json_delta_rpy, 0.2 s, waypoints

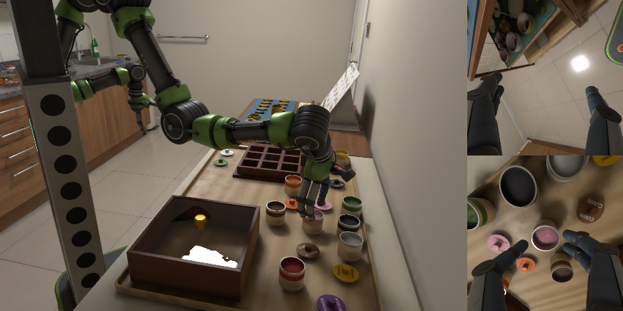R 345 -706 71, 0 0 -100, -96 -29 0, 54, tips 0 -36 145, 12 35 147, -12 35 147. L 307 218 57, 57 0 -82, -82 0 -57, 126, tips 0 75 145, 12 -74 147, -12 -74 147. Base. Camera -215 -1165 510, 52 76 -40, 82 -57 1

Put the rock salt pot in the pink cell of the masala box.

{"right": {"position": {"x": 0.1, "y": -0.2, "z": -18.1}, "rotation": {"roll": -0.1, "pitch": 0.0, "yaw": 0.0}, "grip": 0.36, "thumb": {"thumb_x": 0.0, "thumb_y": 7.0, "thumb_z": -1.0}, "index": {"index_x": 0.0, "index_y": -5.0, "index_z": -1.0}, "middle": {"middle_x": 0.0, "middle_y": -5.0, "middle_z": -1.0}}, "base": {"forward": 0.0, "left": -0.1, "turn_left": 0.0}}
